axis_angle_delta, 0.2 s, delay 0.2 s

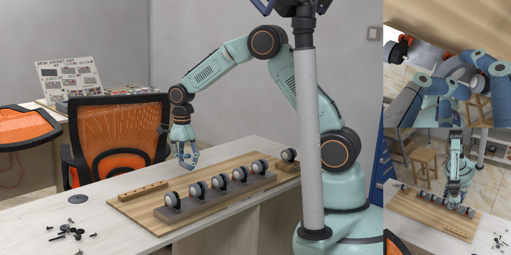R 443 179 154, -8 2 -100, -11 -99 -2, 42, tips 0 24 114, 30 13 150, -29 12 150. Base. Camera -651 1129 748, 71 -64 -30, -67 -75 2

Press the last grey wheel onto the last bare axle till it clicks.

position: -4.0 3.6 -1.1; rotation: 0.99 -0.10 0.10 33.0; gripper: 2.8; thumb: 0.0 0.0 0.0; index: -1.5 -0.3 -0.3; middle: 1.5 -0.2 -0.4
base: 0.0 0.0 0.0
